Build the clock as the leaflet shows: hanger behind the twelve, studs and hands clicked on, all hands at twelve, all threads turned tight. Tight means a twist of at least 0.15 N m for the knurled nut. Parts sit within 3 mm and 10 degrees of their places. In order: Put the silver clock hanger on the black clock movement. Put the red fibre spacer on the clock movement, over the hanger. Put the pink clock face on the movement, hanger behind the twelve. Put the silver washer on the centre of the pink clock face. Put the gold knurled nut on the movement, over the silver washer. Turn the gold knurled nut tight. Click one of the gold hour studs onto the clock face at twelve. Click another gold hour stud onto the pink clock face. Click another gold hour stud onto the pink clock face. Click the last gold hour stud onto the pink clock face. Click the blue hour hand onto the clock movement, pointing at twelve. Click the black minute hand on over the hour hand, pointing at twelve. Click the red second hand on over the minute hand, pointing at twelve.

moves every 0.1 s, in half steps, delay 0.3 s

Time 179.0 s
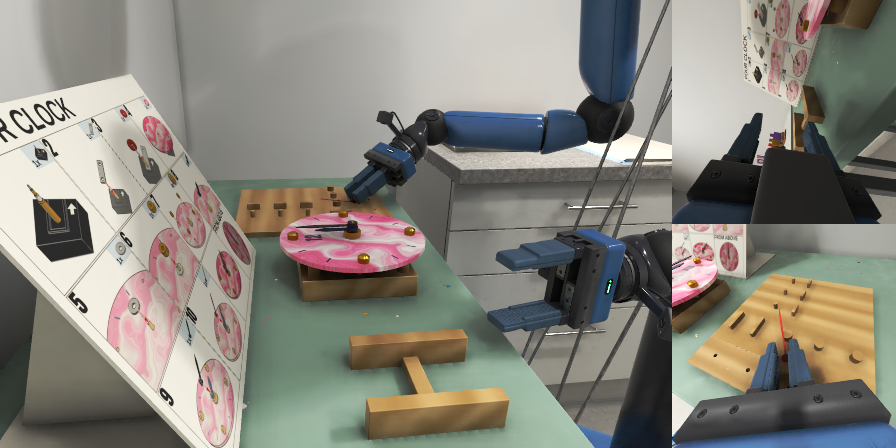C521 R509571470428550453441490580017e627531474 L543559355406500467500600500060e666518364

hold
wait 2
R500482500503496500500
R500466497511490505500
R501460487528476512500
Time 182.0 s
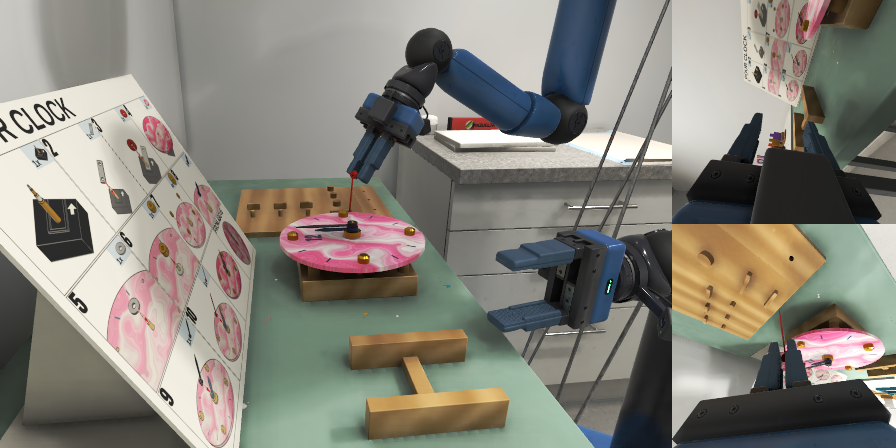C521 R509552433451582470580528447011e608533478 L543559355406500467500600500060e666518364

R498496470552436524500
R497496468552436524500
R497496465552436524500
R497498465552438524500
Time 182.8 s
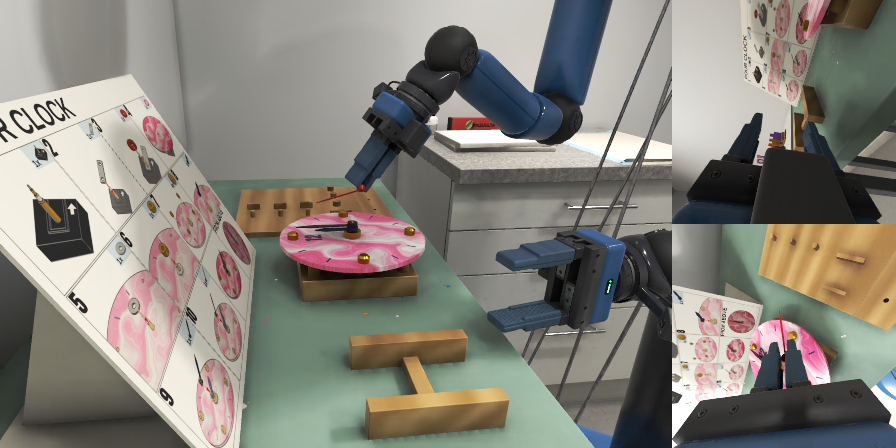C521 R508551419442580484555553564011e602532473 L543559355406500467500600500060e666518364

R496500454551448520500
R497502458544456517500
R498504462534466513500
R499508474522478506500
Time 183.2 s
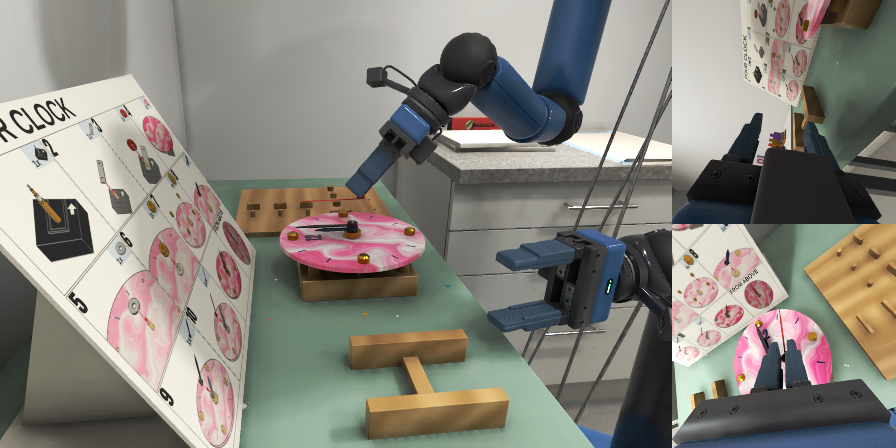C521 R507550409434575489511524597011e600532469 L543559355406500467500600500060e666518364

R500510483511488505500
R500506490504496502500
R500502497
hold
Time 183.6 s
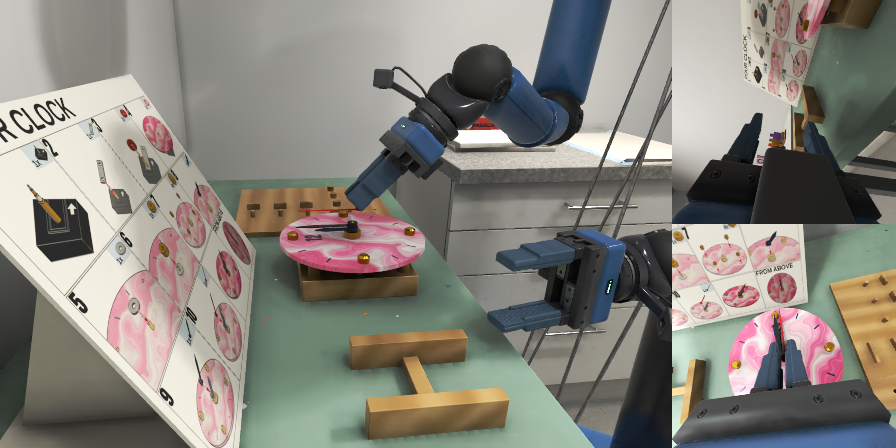C521 R507552401430571490487501599011e598531465 L543559355406500467500600500060e666518364

hold
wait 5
R492502496
R486502490500498500500
R487504492
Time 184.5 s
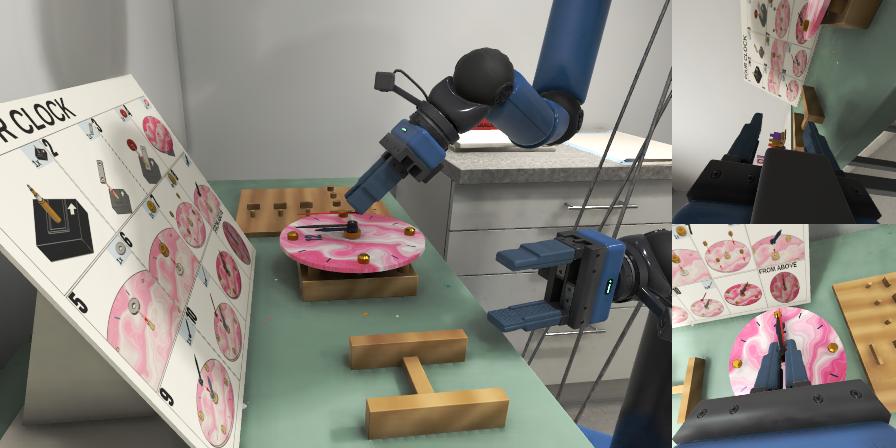C521 R507552401430571490486500599011e598531465 L543559355406500467500600500060e666518364

R494508495
R499506498
hold
R501502502
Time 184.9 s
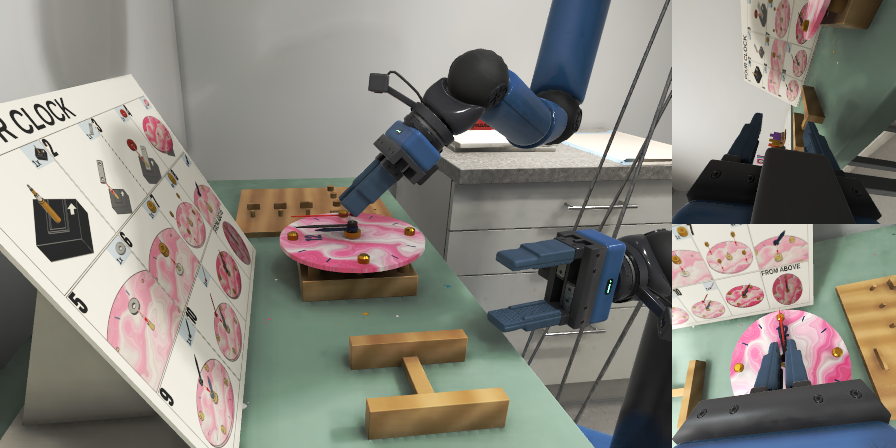C521 R505553399430571490486500599011e597530463 L543559355406500467500600500060e666518364

R500504500
hold
hold
hold
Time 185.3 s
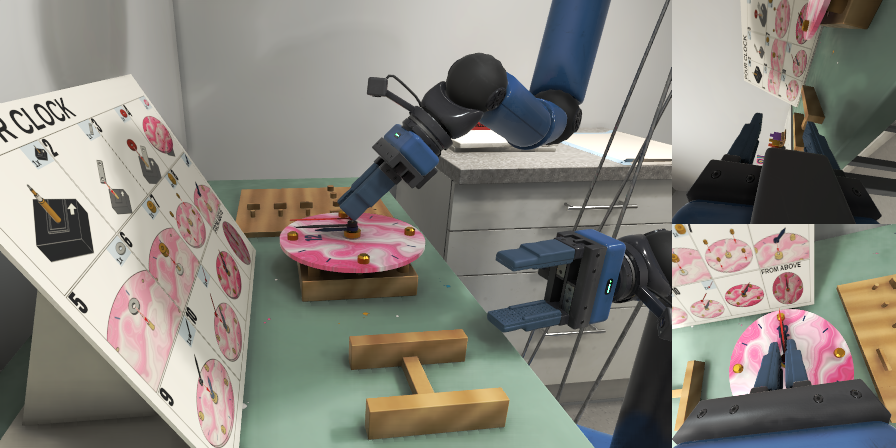C521 R504554399430571490486500599011e597530463 L543559355406500467500600500060e666518364

R500500500
hold
hold
R500500500
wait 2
R500504500
R500506500
R500510500
R500512500
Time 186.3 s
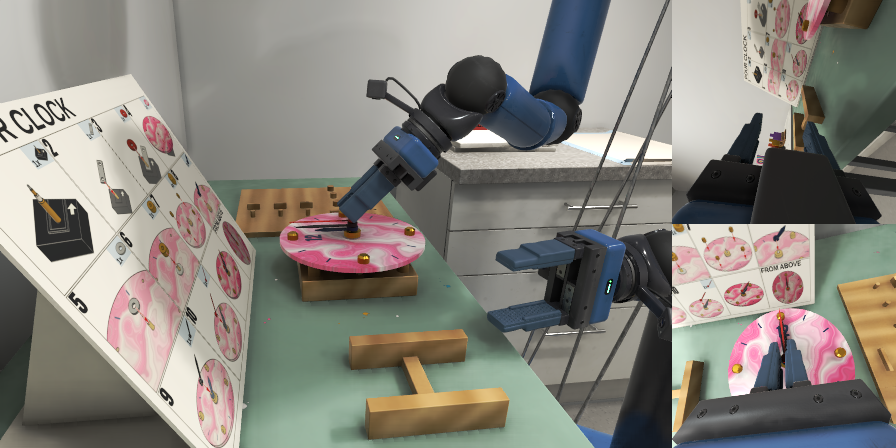C521 R504555399430571490486500599011e597530463 L543559355406500467500600500060e666518364

hold
hold
hold
R501506502
R501502502500500497510
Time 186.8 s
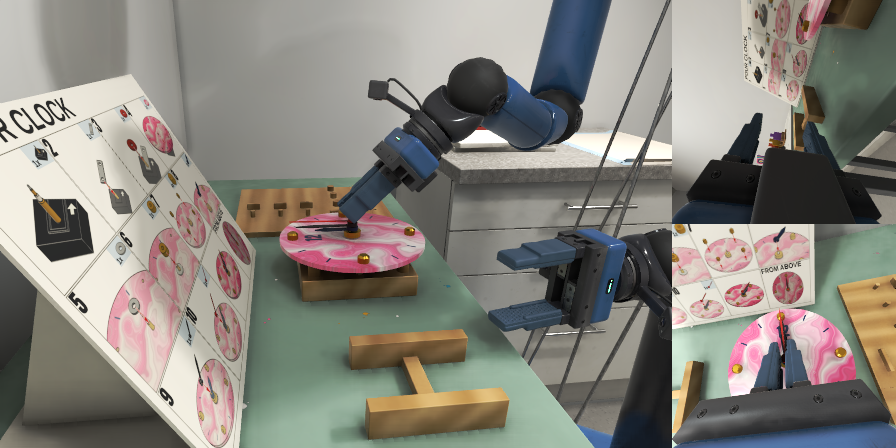C521 R504555399429570490486500599011e597530463 L543559355406500467500600500060e666518364

R500502500502500499507
hold
hold
hold
R498498501
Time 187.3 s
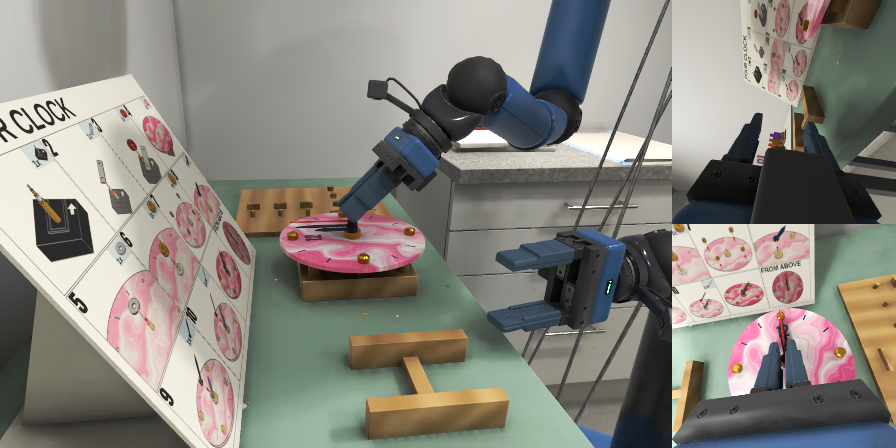C521 R504555399430571490486500599011e597530463 L543559355406500467500600500060e666518364

hold
hold
hold
R502484499500500500540
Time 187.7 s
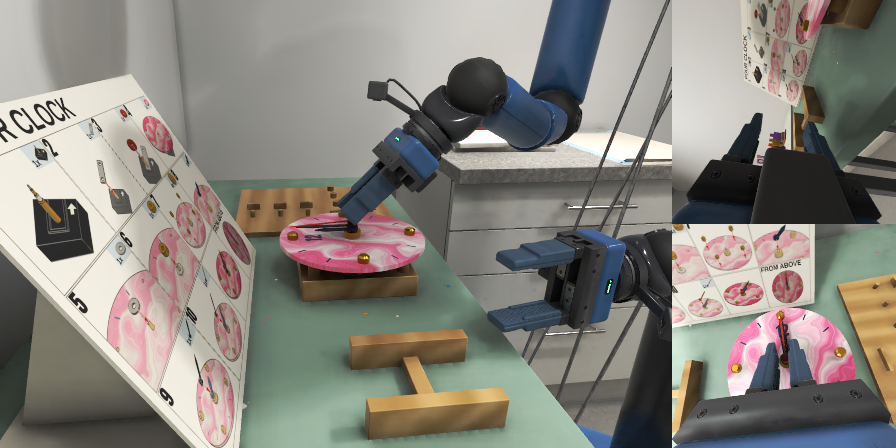C521 R504555399430571490486500599018e597530463 L543559355406500467500600500060e666518364

R501466502500500500540
R502450513500500500540
R504440529500500500540
R507442551500500500540
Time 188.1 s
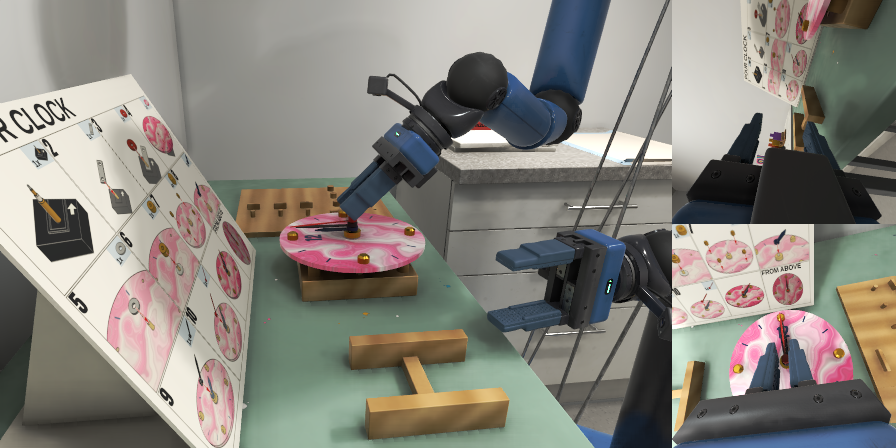C521 R504552399430571490486500599018e597530463 L543559355406500467500600500060e666518364

R511454571500500500540
R515470586500502500540
R515482590500502500537
R513490587500500500500
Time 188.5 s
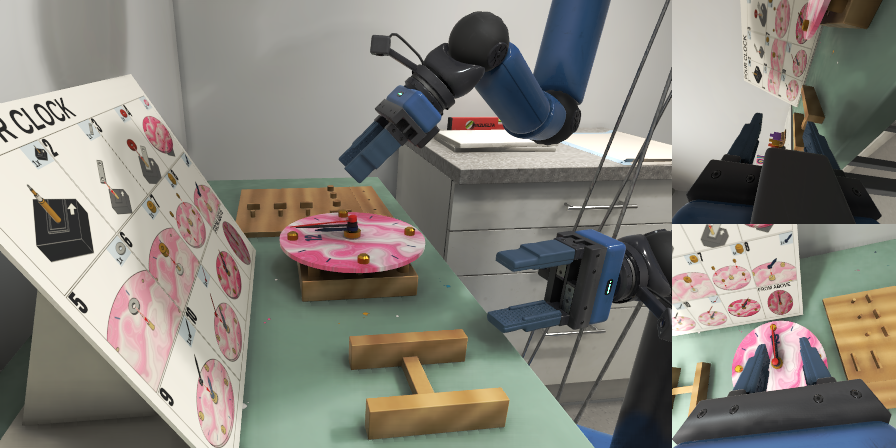C521 R505540407430571490485500599051e597531465 L543559355406500467500600500060e666518364

R512496578
R509498565
R507500551
R506500535
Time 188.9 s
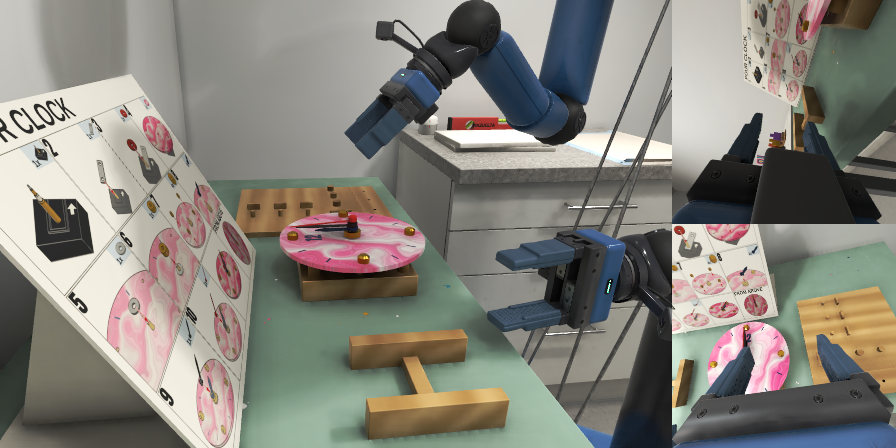C521 R508536427430571489485500599094e605532474 L543559355406500467500600500060e666518364

R504498522
R503498510
R500498503
hold
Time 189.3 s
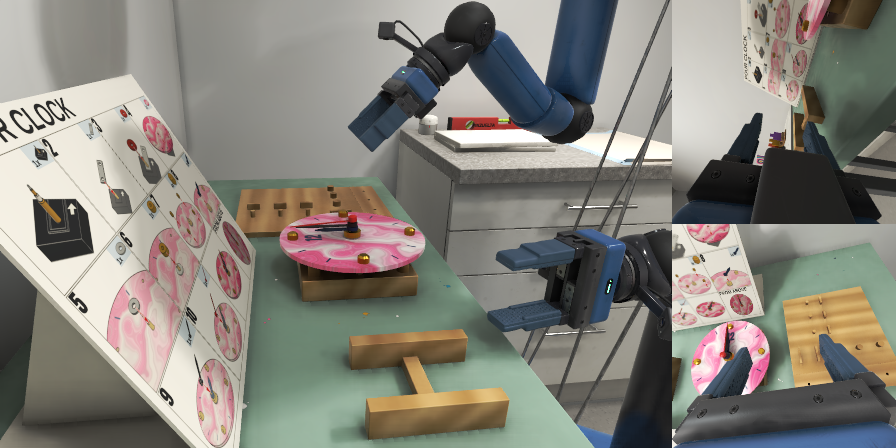C521 R510536437430571490486500599094e611533479 L543559355406500467500600500060e666518364

hold
R497502482500500497460
R492504461501498492460
R486508436503496483460
R484512416504496478500
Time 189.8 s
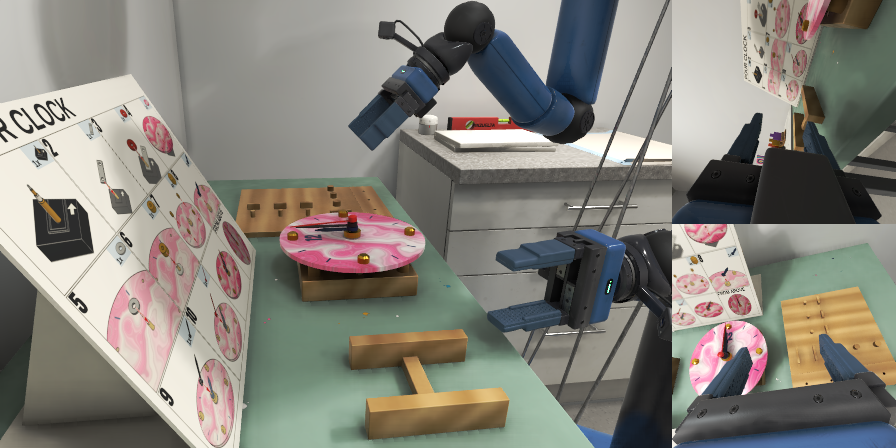C521 R510536438430571490486500599094e611533480 L543559355406500467500600500060e666518364

R483518404503494470500
R484522403506494467460
R486530409507492468460
R488538418505492472460
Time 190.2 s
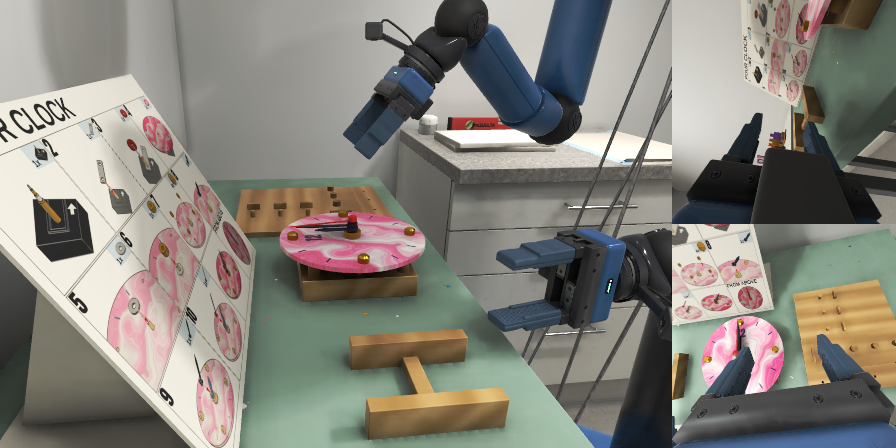C521 R508537427437577490484500599089e600532471 L543559355406500467500600500060e666518364

R491542440504496478462
R496544461501498484500
R499536481500498493500
R500526493500498497500
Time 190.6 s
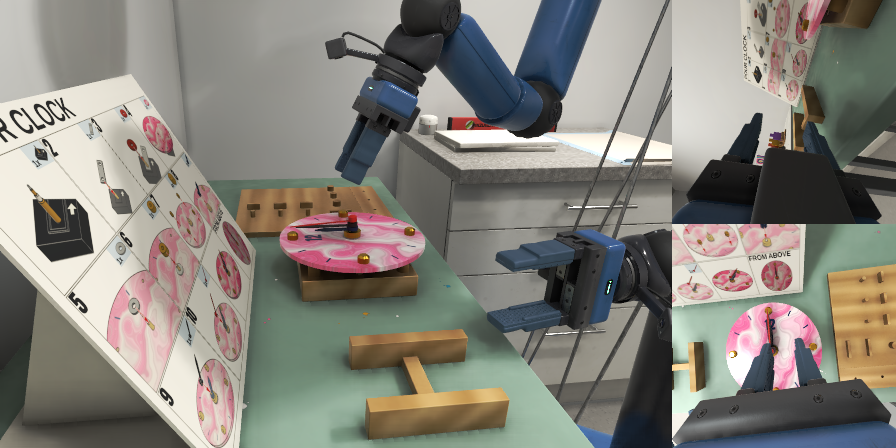C521 R504545404459591492478499598024e583525456 L543559355406500467500600500060e666518364

hold
R500502500
hold
hold
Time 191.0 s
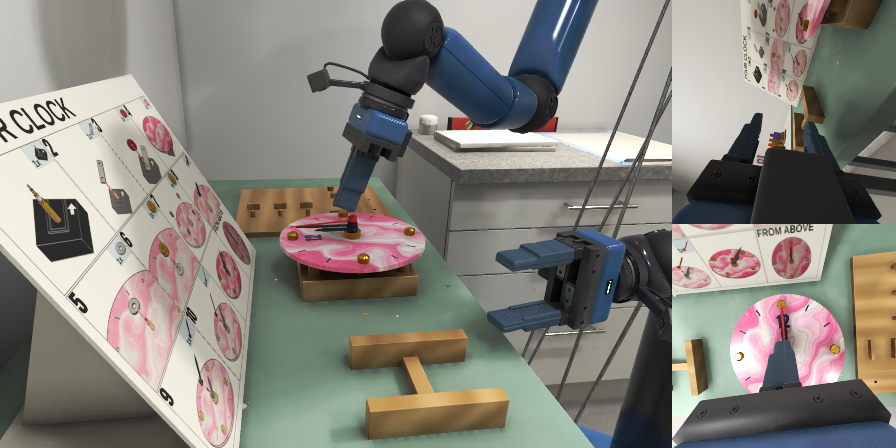C521 R504553399467594493477499597000e580523453 L543559355406500467500600500060e666518364

hold
R500504500
R500508500
hold
hold
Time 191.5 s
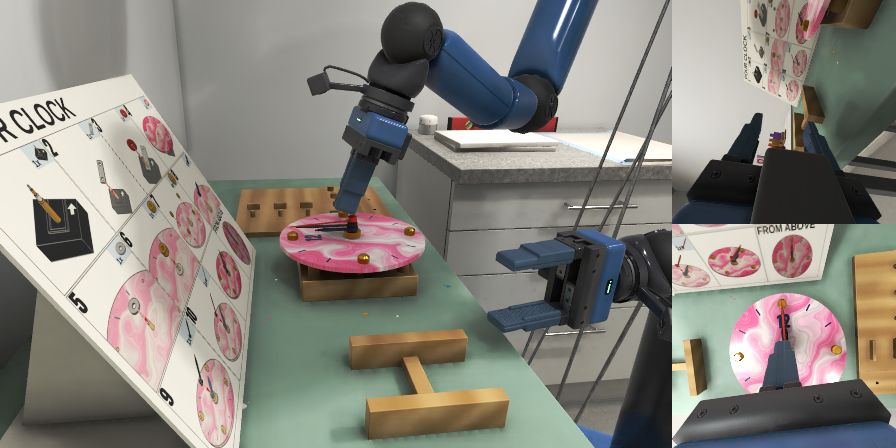C521 R504553398466594492477500597000e580523453 L543559355406500467500600500060e666518364

hold
R500506500
R500510500
R501514502
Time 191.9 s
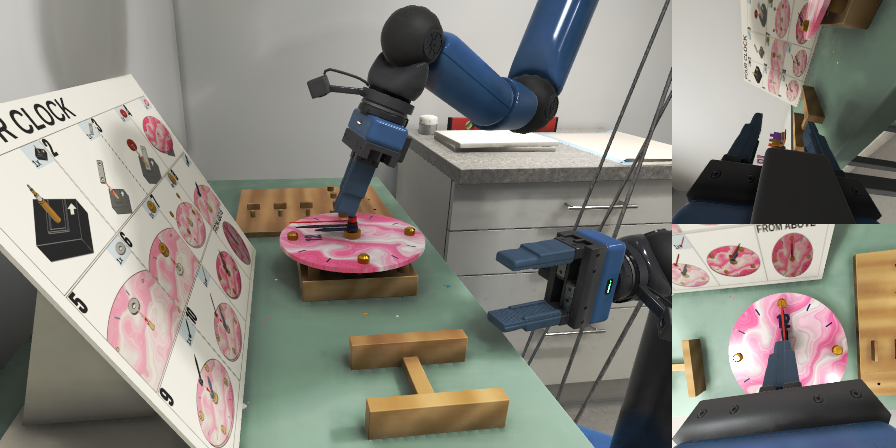C521 R504554398466594492477500597000e581524453 L543559355406500467500600500060e666518364

R501518502
hold
hold
R500518500500500497500
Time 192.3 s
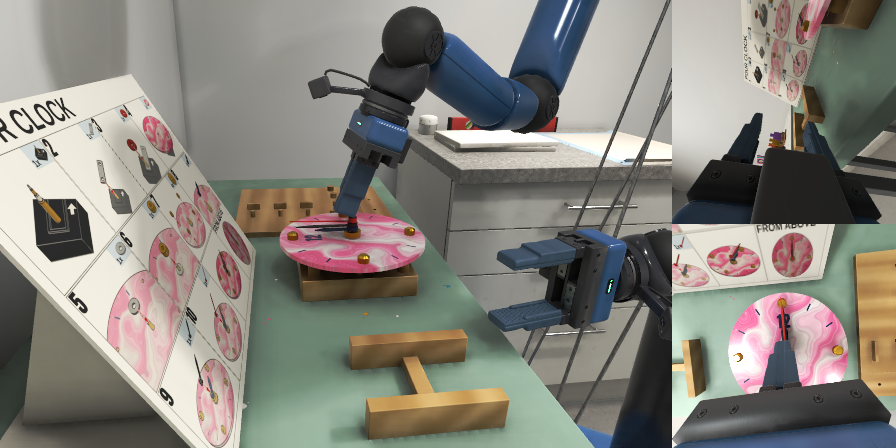C521 R504555398466594492477500597000e581524453 L543559355406500467500600500060e666518364

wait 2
R500510500
R500504500
R500496500
R500492500
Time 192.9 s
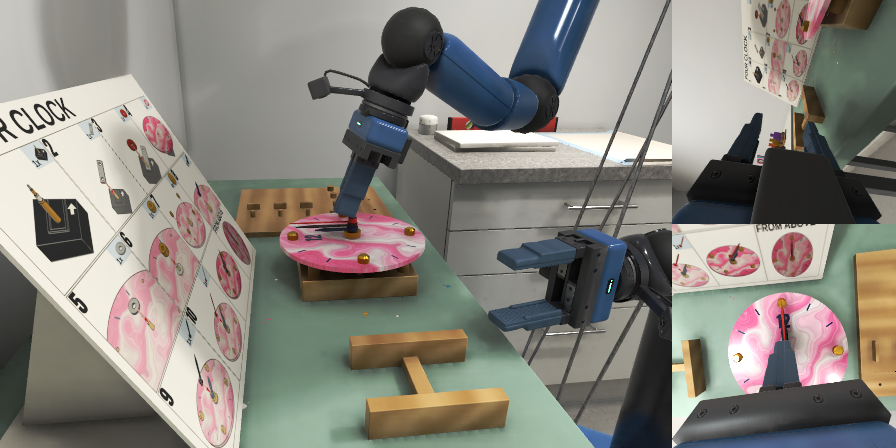C521 R504555398466594492477500597000e581524453 L543559355406500467500600500060e666518364

R500492500
hold
hold
hold
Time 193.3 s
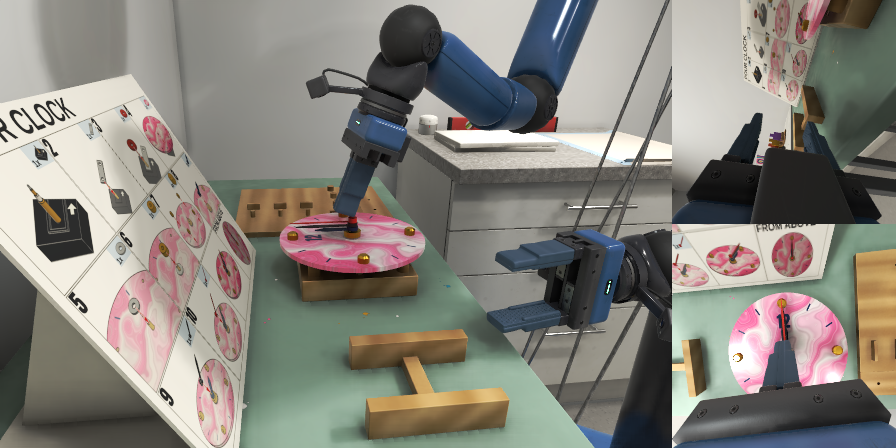C521 R504554398467594492477500597000e580523453 L543560355406500467500600500060e666518364

R500484500500500500540
R500466503500500500540
R502450513500500500540
R505440528500500500540
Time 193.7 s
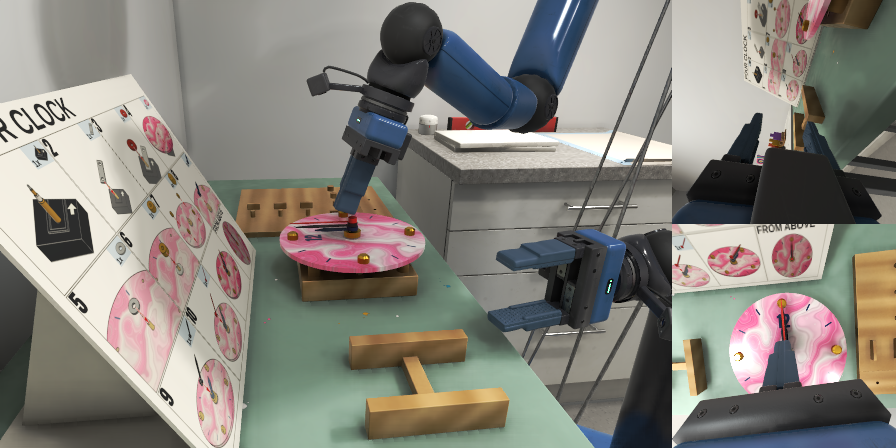C521 R504553399467594492477500597000e580523453 L543559355406500467500600500060e666518364

R509442550500500500540
R512454572500500500540
R513470584500500500540
R512482589502500499536
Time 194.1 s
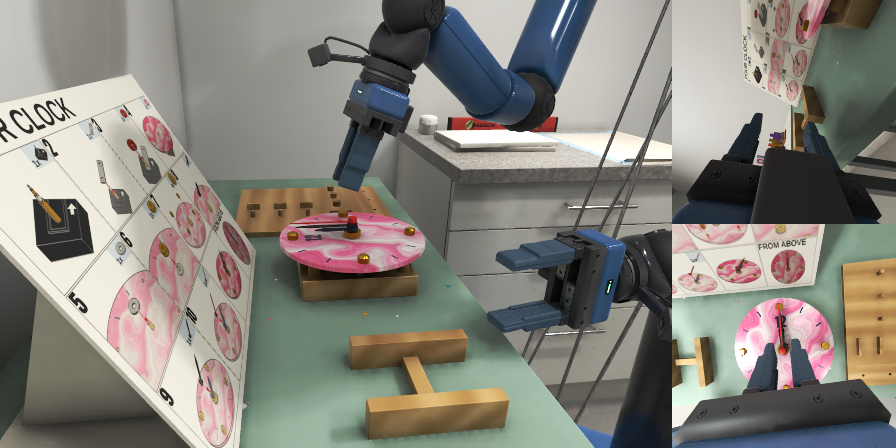C521 R504545400467594492477500597022e579523452 L543559355406500467500600500060e666518364

R513490587
R513496579
R512500565
R510500552
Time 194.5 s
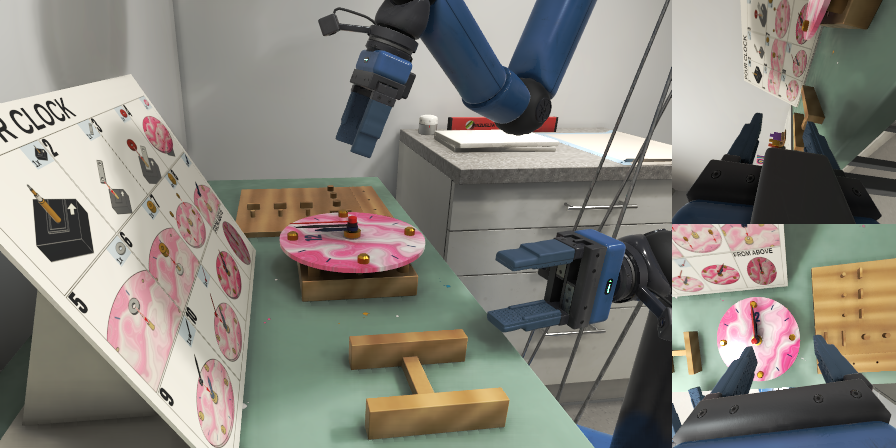C521 R507535419467594492477500597087e581526460 L543559355406500467500600500060e666518364

R506498535
R504498522
R501498512
R500500503
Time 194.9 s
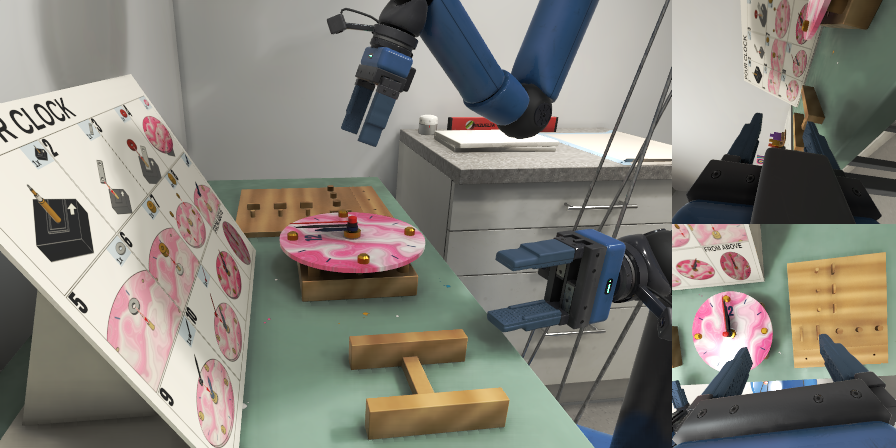C521 R509535434467594492477500597094e585528467 L543559355406500467500600500060e666518364

hold
hold
hold
hold
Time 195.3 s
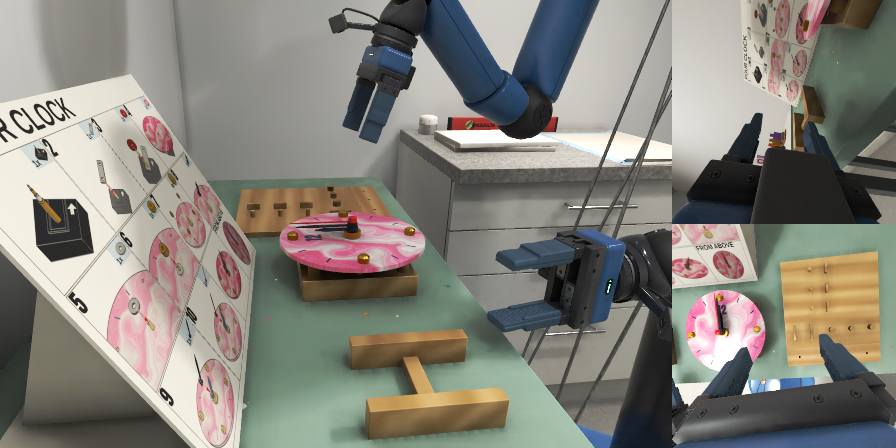C521 R510535437467594492477500597094e586529468 L543559355406500467500600500060e666518364

hold
hold
hold
hold
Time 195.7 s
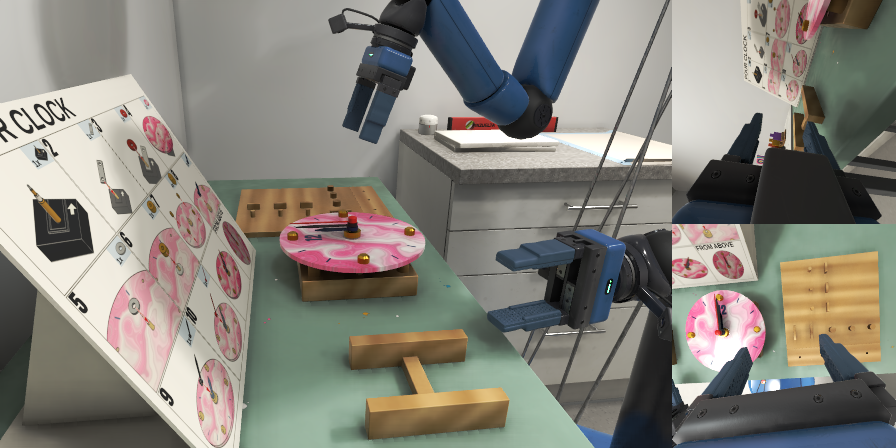C521 R510535437467594492477500597094e586529468 L543559355406500467500600500060e666518364

hold
hold
hold
hold
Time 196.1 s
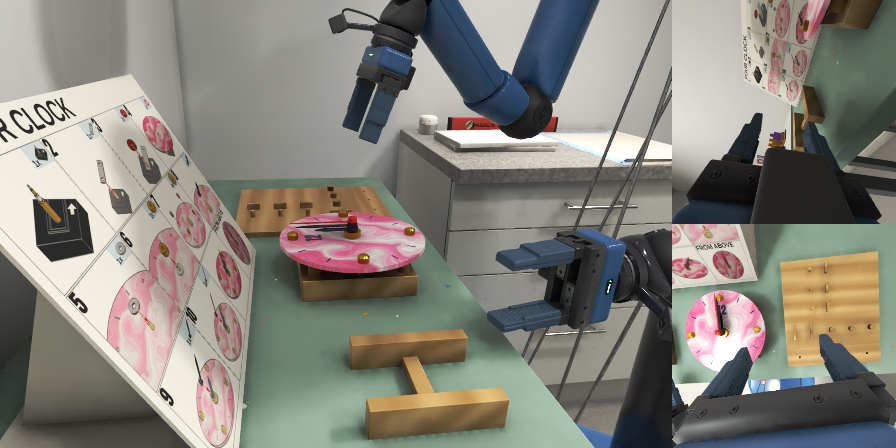C521 R510535437467594492477500597094e586529468 L543559355406500467500600500060e666518364

done
